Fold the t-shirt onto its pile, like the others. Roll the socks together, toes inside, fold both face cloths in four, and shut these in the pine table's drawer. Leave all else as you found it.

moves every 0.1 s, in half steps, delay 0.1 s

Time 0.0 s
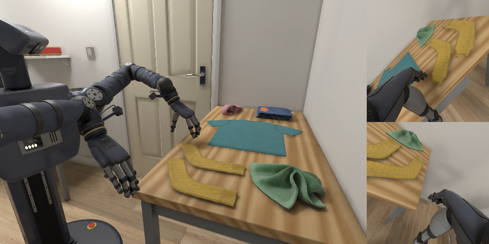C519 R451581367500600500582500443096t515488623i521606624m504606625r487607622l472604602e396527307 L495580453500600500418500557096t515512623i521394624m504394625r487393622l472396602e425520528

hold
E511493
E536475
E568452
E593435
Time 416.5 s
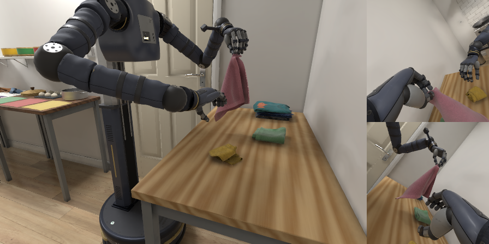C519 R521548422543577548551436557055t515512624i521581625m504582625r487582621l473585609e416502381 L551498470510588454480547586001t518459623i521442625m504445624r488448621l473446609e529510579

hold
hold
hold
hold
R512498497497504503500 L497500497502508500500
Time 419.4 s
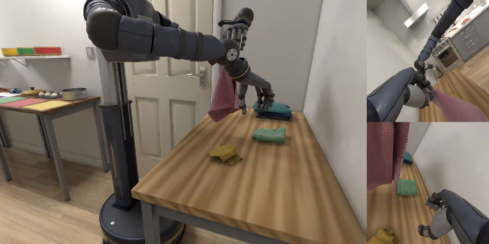C519 R555543412511599506591488541052t515513624i521581625m504581625r487581621l472583609e453484378 L543498458484594469543535583000t518459623i521442625m504446624r488448621l473446609e539500556

hold
hold
hold
L500500500
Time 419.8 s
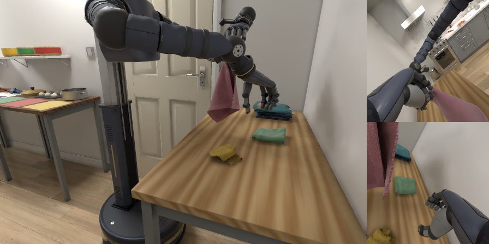C519 R557542412508600504592491539052t515513624i521581625m504581625r487581621l472583609e456483379 L543498458483594470546534582000t518459623i521442625m504446624r488448621l473446609e540499554

hold
L502502500
L502502500
hold
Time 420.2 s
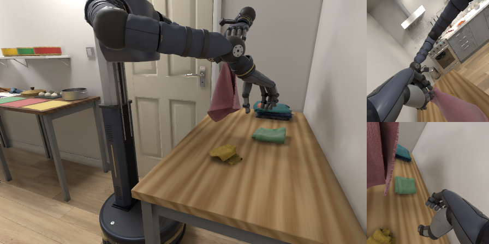C519 R557542412508600504592491539052t515513624i521581625m504581625r487581621l472583609e456483379 L543498458483594470546534582000t518459623i521442625m504446624r488448621l473446609e539499554

hold
hold
hold
hold
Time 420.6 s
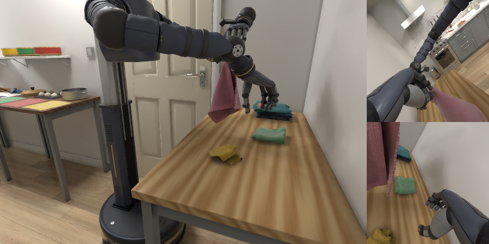C519 R557542412509600504592491539052t515513624i521581625m504581625r487581621l472583609e456483379 L543498458483594470546534582000t518459623i521442625m504446624r488448621l473446609e539499554

hold
hold
hold
hold
